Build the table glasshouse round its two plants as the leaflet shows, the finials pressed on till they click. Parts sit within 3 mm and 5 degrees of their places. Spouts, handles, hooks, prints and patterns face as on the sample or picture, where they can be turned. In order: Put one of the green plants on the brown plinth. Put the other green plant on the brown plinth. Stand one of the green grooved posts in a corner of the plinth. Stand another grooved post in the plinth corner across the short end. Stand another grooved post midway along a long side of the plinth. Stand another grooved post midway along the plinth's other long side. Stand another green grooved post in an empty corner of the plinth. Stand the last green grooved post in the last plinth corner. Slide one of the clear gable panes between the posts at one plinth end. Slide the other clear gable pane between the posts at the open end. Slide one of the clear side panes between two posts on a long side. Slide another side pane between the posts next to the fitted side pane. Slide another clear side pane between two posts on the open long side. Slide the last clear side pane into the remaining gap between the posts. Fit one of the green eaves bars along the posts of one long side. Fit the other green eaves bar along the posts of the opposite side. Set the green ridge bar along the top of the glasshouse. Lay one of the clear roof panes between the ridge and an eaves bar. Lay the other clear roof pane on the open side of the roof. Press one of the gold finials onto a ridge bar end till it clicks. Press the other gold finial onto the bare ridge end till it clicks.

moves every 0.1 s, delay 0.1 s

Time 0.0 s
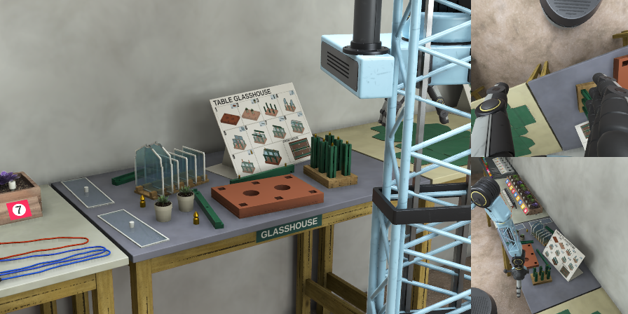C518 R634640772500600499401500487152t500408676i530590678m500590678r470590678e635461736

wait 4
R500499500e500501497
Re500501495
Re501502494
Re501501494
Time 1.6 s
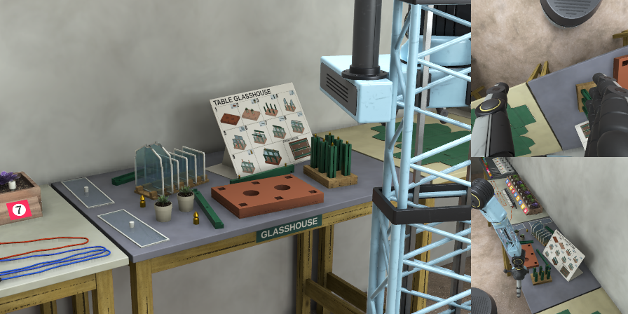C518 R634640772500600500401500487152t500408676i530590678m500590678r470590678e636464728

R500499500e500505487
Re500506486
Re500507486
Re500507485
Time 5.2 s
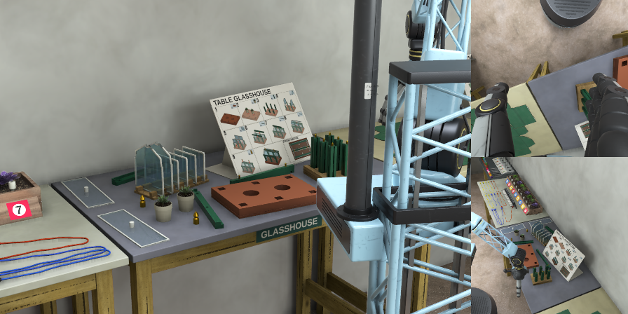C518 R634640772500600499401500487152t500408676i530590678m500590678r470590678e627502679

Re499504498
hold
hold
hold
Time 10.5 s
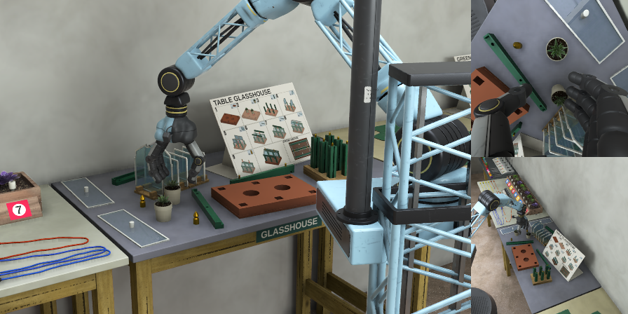C518 R457671738498600501403498524066t500454676i530543678m500543678r470543678e546534701

R478498500500481500500
R481499503500481500500
R488498507500481500500
R494498511500481500500
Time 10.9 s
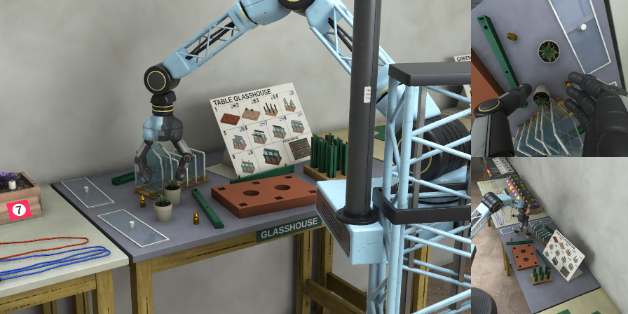C518 R448670739498600500400498497066t500454676i530543678m500543678r470543678e542540705

R502498515500482501500e509509517
R507499518500482501500
R512498521500482500500
R513499520500483500500
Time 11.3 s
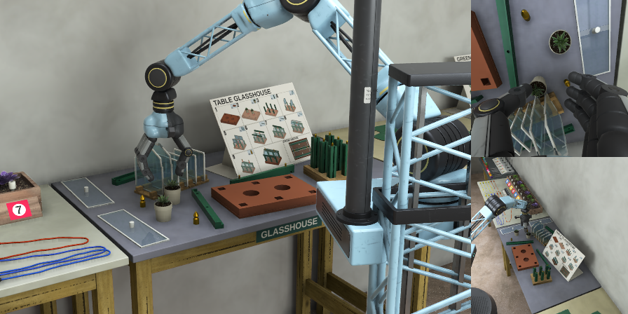C518 R449669745498600499405497469066t500454676i530543678m500543678r470543678e545543711

R512502518500486500500
R510504515500489500500
R505505509500492500500
R503506505500496500500
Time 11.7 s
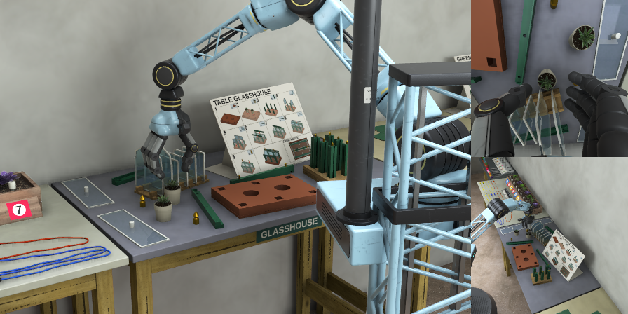C518 R453670752498600498413497451066t500454676i530543678m500543678r470543678e549546717

R502504502
hold
hold
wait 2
R500505500
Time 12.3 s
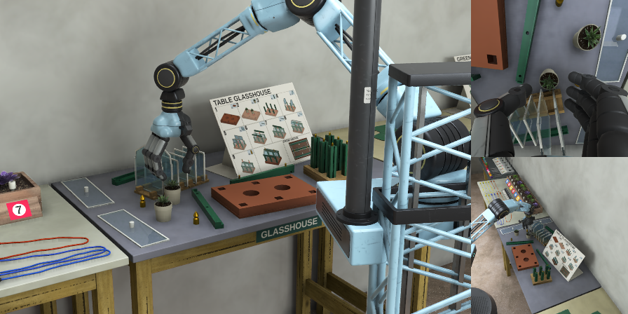C518 R454672753498600498414497449066t500454676i530543678m500543678r470543678e549547718

R500511501
R500518501
R501520501
R501520500
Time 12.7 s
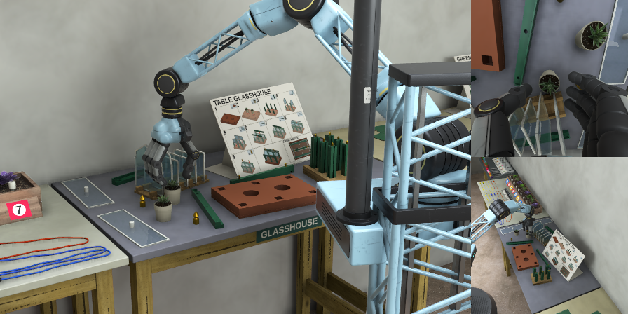C518 R454677753498600498414497449066t500454676i530543678m500543678r470543678e548549719

R500518500
R500515500
R500510500
R501505500
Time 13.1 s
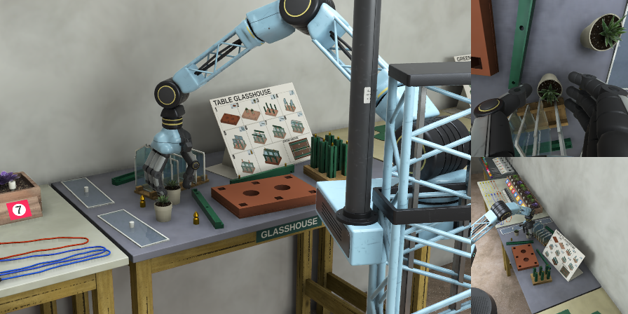C518 R454685754498600498414497449066t500454676i530543678m500543678r470543678e546553721

hold
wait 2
Rt500503500i500497500m500497500r500497500
Rt500507500i500493500m500493500r500493500
Rt500510500i500490500m500490500r500490500
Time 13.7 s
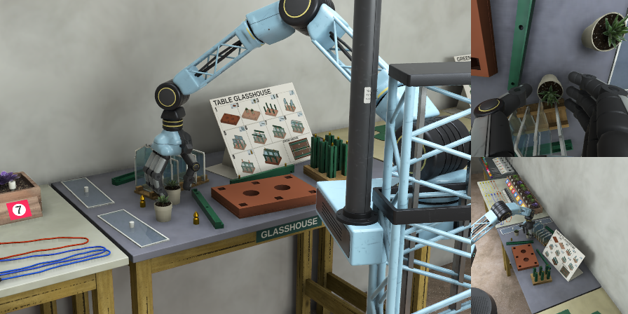C518 R454685754498600498414497449065t500454676i530543678m500543678r470543678e546553721

Rt500503500i500499500m500499500r500499500
Rt500504500i500498500m500498500r500498500
Rt500501500i500499500m500499500r500499500
Rt500505500i500495500m500495500r500495500
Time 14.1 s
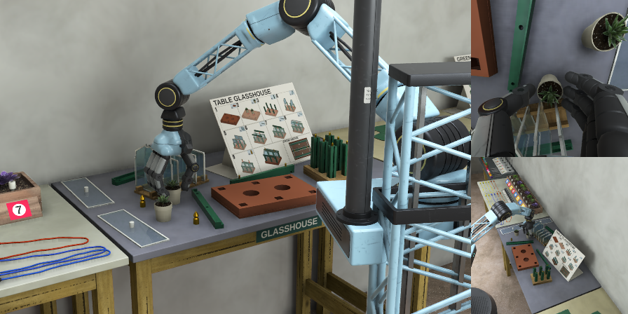C518 R454685754498600498414497449053t500461676i530537678m500537678r470537678e546553721

Rt500505500i500495500m500495500r500495500
Rt500501500i500499500m500499500r500499500
Rt500504499i500499500m500498500r500499500
Rt500508498i500498499m500496499r500498499
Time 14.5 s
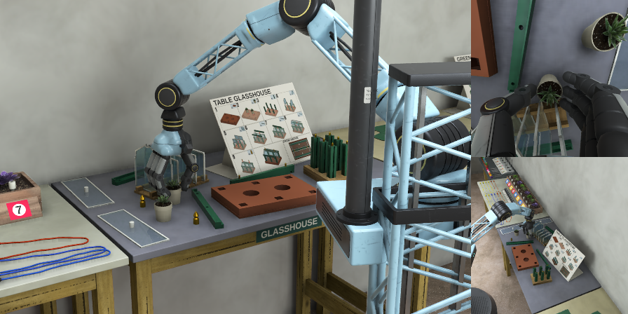C518 R454685754498600498414497449047t500464676i530533678m500534678r470533678e546553721

Rt500509498i500497499m500495499r500497499
R500497500i500497499m500494499r500497499
R500492500t500508498i500496499m500491498r500496499
R500482500i500497500m500490498r500497500
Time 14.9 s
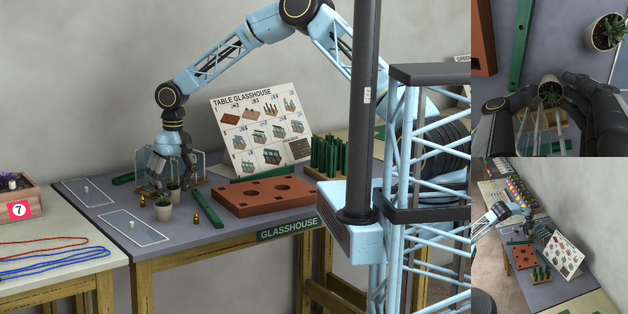C518 R454685754498600498414497449045t500467675i530531677m500536678r470531677e546553721

R501471500
R501460500i500498500m500489498r500498500
R500452500t500508498
R503449500
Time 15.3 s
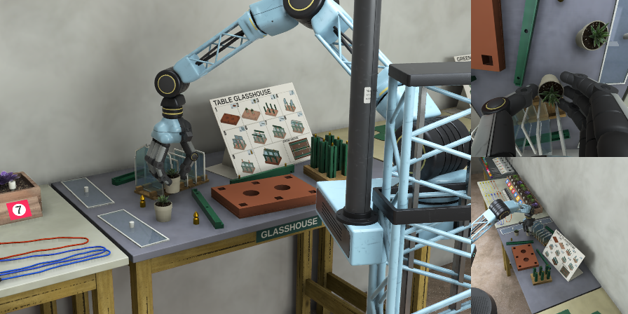C518 R454674754498600498414497449045t500467675i530528677m500536678r470528677e549547719

R511450501
R525463503t500506499m500490498
R540483505500501500500m500491498
R550500506500502500500t500505499i500501500r500501500
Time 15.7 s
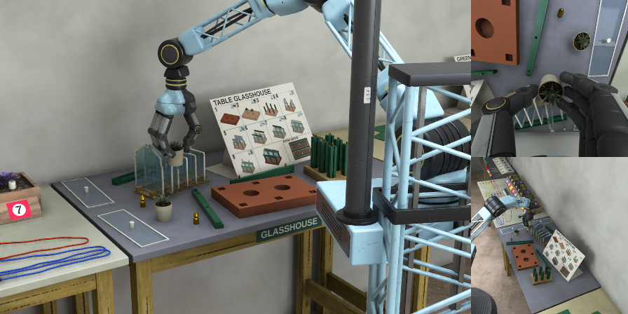C518 R459654754498600499414497449045t500468675i530527677m500536679r470527677e557537714

R553507506m500492498
R553508506499501499500t500504499
R553507506499502499500m500490498
R553507506t500505499
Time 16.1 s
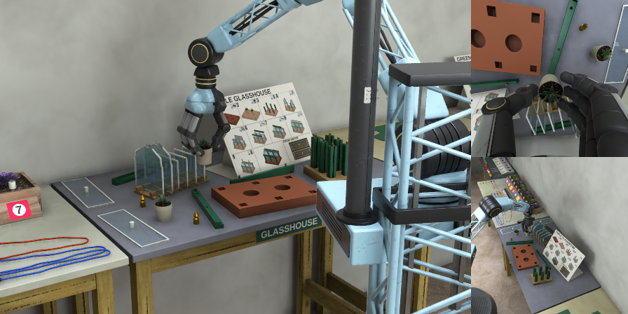C518 R480656757497600499413497451045t500467675i530528677m500536678r470528677e571528712

R553507506500502500500t500507499i500499500r500499500
R553508506m500490498
R554508506500501499500e530490496
R554507506500502499500m500491498
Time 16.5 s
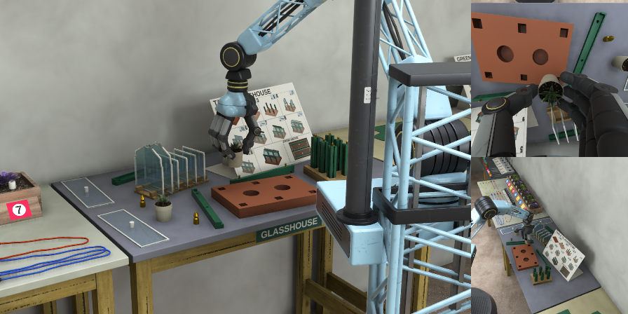C518 R503659760497600499412497453045t500467676i530527677m500535678r470527677e584522710

R553507506t500505499i500501501m500492499r500501501
R550510505500501500500t500503499i500502501m500493499r500502501
R546515505500501500500t500502500
R535521505i500502500m500494499r500502500
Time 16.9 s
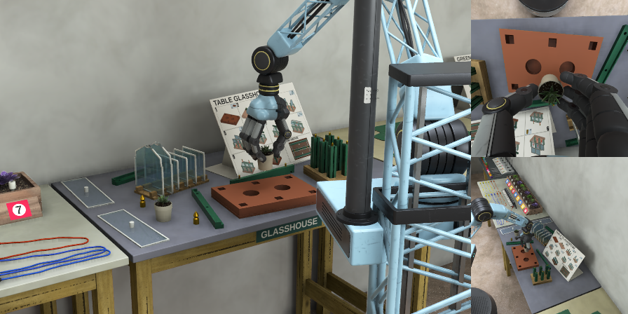C518 R526663762497600499411497455045t500467676i530528678m500536679r470528678e596519708

R519526503500501499500t500501500
R508524501
R501517500i500501500r500501500
R501508500t500503499m500493499
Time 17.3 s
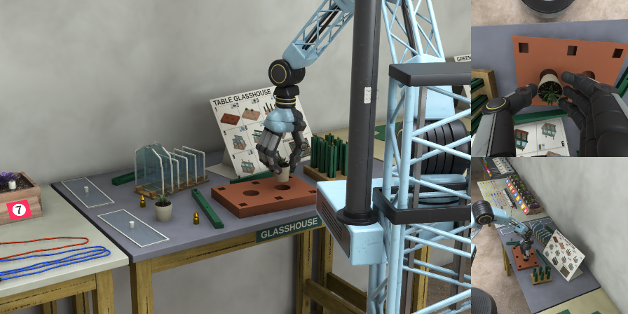C518 R536673764498600499410497456046t500466676i530530678m500535679r470530678e599521712

R500503499500500500500t500505499i500499500r500499500
Rt500506499m500492499
Rt500507498i500498500r500498500
Rt500506499i500499500m500493499r500499500
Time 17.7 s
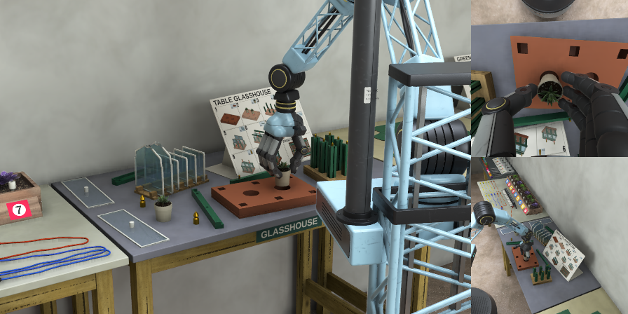C518 R536675764498600499410497456045t500466676i530529678m500535679r470529678e598522713

Rt500504499m500494498
Rt500503499i500501500r500501500
Rt500502499m500494498
Ri500502500m500495499r500502500
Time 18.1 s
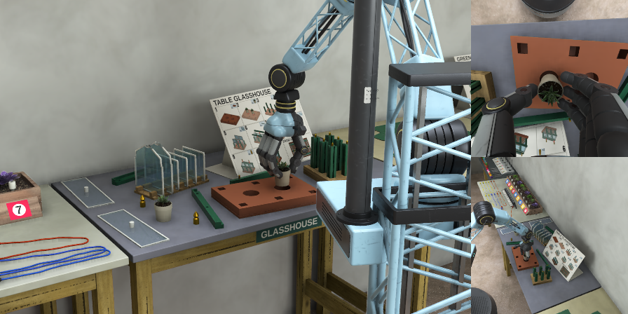C518 R536675764498600499410497456045t500466676i530529678m500535679r470529678e598522713

R500501500500500501500t500503499i500501500m500494499r500501500
R501503500499500502500t500507499i500499500m500492499r500499500
R502504500t500510498i500497499m500491498r500497499
R502505500500500501500i500496499m500490498r500496499
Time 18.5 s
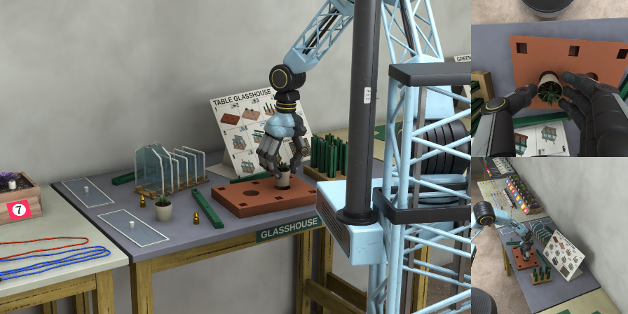C518 R536676764496600498410496456046t500466676i530530678m500534678r470530678e599523714

R501506500t500508498i500498500m500491498r500498500
R501507500t500506498m500492498
R500509500t500504499i500502501m500493499r500502501
R500510499t500502499
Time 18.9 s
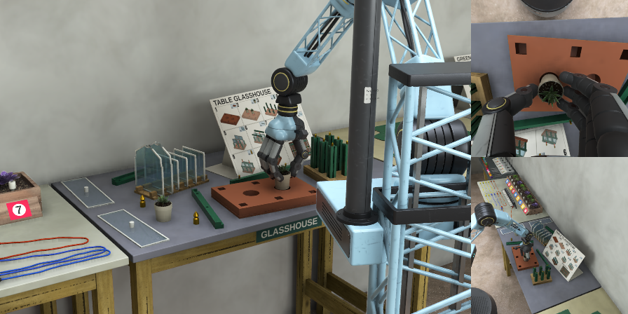C518 R536678764496600498410495456045t500467676i530527677m500535679r470527677e599524715

R500511499t500502500i500502500m500493499r500502500
R500510500t500502500i500502500m500494499r500502500
R500506500t500502500
R500502500t500503499m500493498
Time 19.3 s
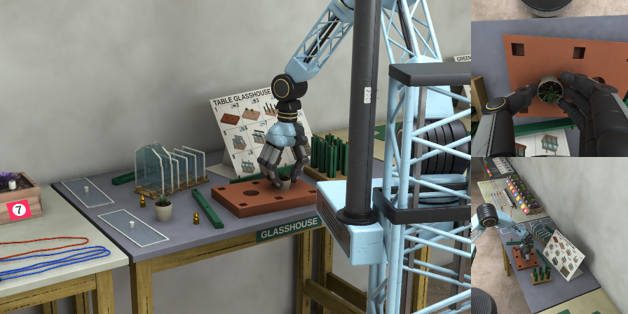C518 R536683764496600498410495456046t500466676i530529678m500535679r470529678e597526718

Rt500504499i500499500r500499500
Rt500506499m500492499
Rt500507499i500498500m500492499r500498500
Rt500508498
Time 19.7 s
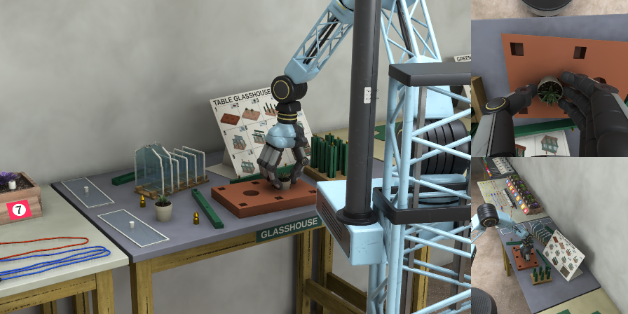C518 R536683764496600498410495456045t500466676i530529678m500534678r470529678e597526718

Rt500506499m500493499
Rt500502499m500496499
Rt500499500i500501500m500499500r500501500
Rm500501500
Rt500499500i500502500r500502500
Rt500499500i500502500m500501500r500502500
Rt500498500i500503500m500501500r500503500
Rt500494500i500506500m500505500r500506500
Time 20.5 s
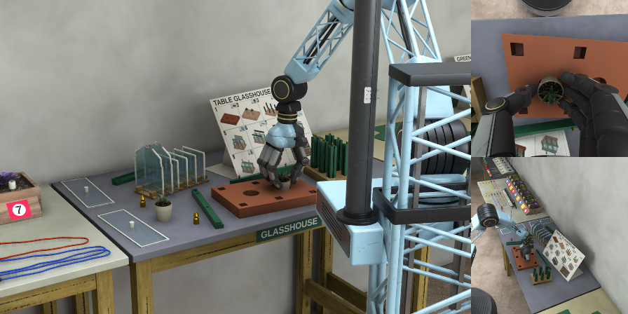C518 R536683764496600498410495456049t500465676i530530678m500537679r470530678e597526718

Rt500492500i500510500m500507499r500510500
Rt500491500i500511500m500508499r500511500
Rm500505499
Ri500505500m500501500r500505500
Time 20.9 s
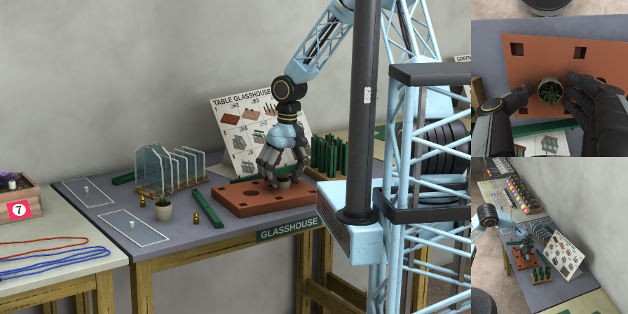C518 R536683764496600498410495456063t500457676i530540678m500544678r470540678e597526718

Rm500499500
R500497500
R500493500
R500483500
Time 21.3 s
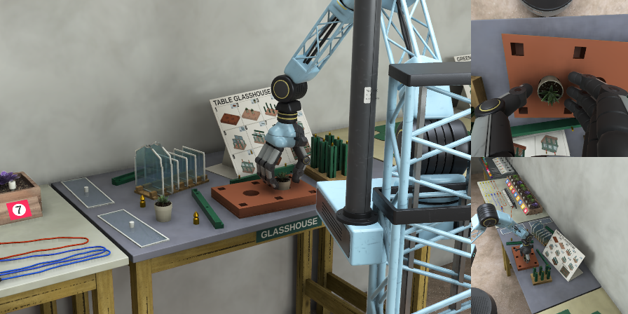C518 R536683764496600498410495456066t500455676i530543678m500544678r470543678e597526718

R499472500
R490468495
R474473487
R460483481
